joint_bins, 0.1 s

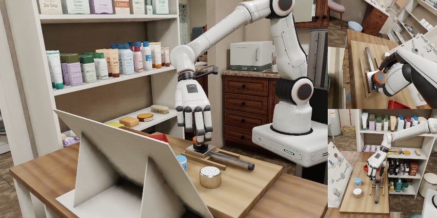R joints 9 11 109 22 72 -121, 550 51 97, 0 0 -100, 32 95 0, 50, tips 21 31 177, 34 102 178, 9 103 178, -14 57 94, -30 55 85. Torso joints 432. Base. Camera 982 779 446, -37 -88 -28, -91 40 -6

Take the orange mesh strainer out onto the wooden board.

128 128 128 128 128 128 80 128 128 128 128 127 128 128 127 128 128 128 128 128 128 128 128 128 128 128
